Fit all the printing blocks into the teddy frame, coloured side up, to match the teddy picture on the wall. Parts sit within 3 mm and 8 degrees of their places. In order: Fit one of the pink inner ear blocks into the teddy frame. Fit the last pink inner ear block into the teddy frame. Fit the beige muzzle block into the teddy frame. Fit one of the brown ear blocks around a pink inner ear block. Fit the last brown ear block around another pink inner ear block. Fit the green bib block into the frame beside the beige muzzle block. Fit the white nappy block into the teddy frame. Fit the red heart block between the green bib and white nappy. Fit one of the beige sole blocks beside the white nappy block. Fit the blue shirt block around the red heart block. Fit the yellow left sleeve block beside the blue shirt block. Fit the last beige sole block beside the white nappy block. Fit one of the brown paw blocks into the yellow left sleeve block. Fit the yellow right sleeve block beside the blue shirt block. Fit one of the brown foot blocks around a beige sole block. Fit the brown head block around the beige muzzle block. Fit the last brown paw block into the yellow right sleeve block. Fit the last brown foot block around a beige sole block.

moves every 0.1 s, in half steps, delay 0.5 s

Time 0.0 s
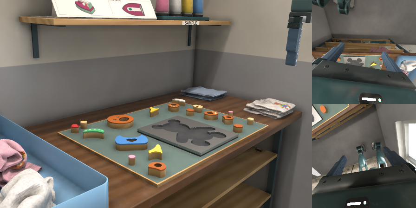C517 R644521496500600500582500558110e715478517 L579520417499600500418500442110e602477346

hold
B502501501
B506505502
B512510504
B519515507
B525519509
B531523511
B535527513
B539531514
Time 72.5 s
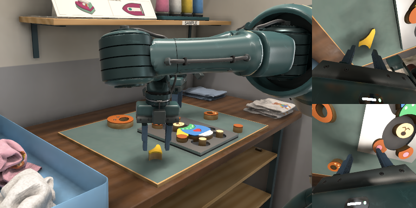C517 R519585540500600499487499401069e592515548 L499587446500600501599500512050e485516374

R500514537500470500500
R499510517
R497502505501496502500
hold
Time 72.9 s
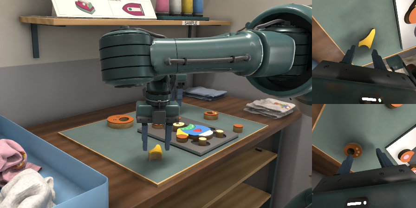C517 R519585562500600500539500408069e592517548 L499587446500600501599500512050e485516374

hold
L500510500
L502520499
L502522499e498502507
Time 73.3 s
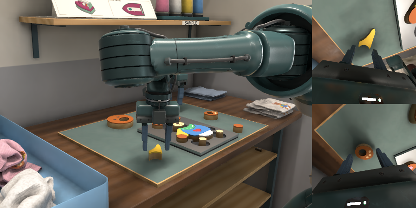C517 R519587567500600499551499414069e590519547 L499587446500600501599500512050e485516374

L500520500e498500507
L499514502
L500512500500500500484
hold
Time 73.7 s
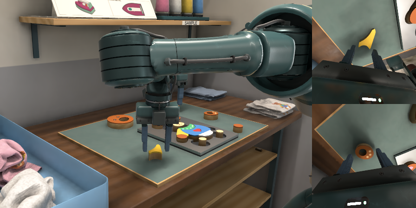C517 R519587567499600500551500414069e590519547 L499589446500600501599500512050e485517374

hold
hold
hold
L500498500500500500496
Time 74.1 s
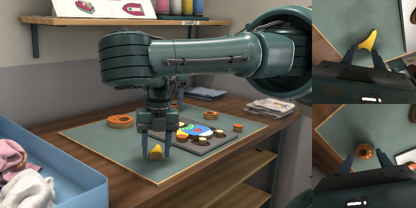C517 R519587567499600500551500414069e590520547 L499592446500600501599500512046e485517375

L500496500
L500486500
L500474500
L501462502500498500500
L505454509500492500500
L520466525500480500500
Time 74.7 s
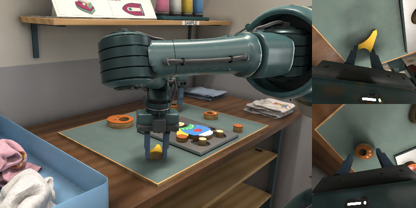C517 R519587567499600500551500414069e590520547 L499592446500600501599500512036e485517375

L536482544500466500500
L554494565498448499500e477498592
L568500584499432498500e480496618
L577500594500424500500
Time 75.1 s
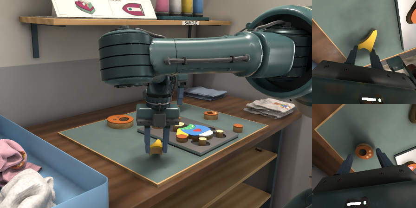C517 R519587567499600500551500414069e590520547 L499586446500600501599500514036e485515375

L579500598502420501500
L581500599502420501500
L581500599502420499500e525506630
L581500599500418500500
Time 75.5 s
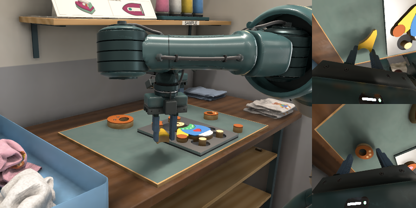C517 R519587567499600500551500414069e590519547 L506582455500600500593500537036e482514386

L579500598500420500500
L571500586502428499500
L561500574502438499500
L545502554502454499500
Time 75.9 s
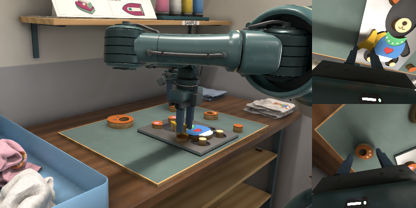C517 R519587567499600500551500414069e590519547 L522582476499600500559500581036e482516415

L526504532502472499500
L510502514
L503500503500496500500
hold
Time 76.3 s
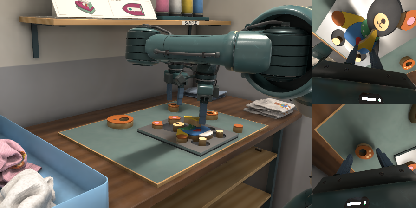C517 R519587567499600500551500414069e590520547 L540582498500600500500500600036e494518445

hold
R502506499499500498500 L499514502
R504512499 L501526504500502500490
R502516499 L502526501500500500500
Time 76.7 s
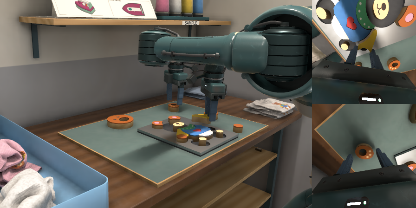C517 R519587567499600500551500414069e590520547 L545583505500600500482500598036e497519449

R501514502 L502516499
R500512500502500499500 L499512498500498500500
R500512500 L499512498
R500510500 L499512498
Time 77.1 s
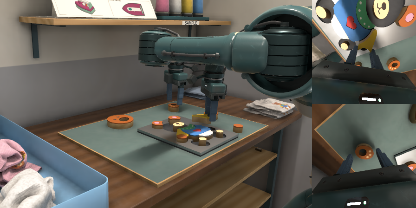C517 R519587567500600500551500414069e590520547 L545584505500600500481500598036e497520449

R500508500 L500512500
R500506500 L498510501
R500506500500500500484 L498508499500502500510
L498504499500502500506
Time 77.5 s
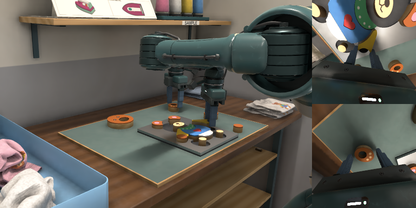C517 R519591567500600500551500414069e590521546 L545588505500600500481500598036e498522449

hold
hold
R500500500500500500496
hold
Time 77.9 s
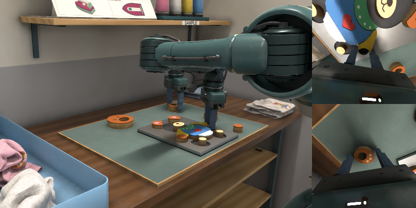C517 R519592567501600500551500414069e590522546 L545591505500600500481500598036e498523449

R500496500 L500498500
R500486500 L500490500
R500474500 L500482500
R501460498500502500500 L496474499
R504452493500506500500 L486470496500502500515
R511464480498518501500 L458478485500504500500
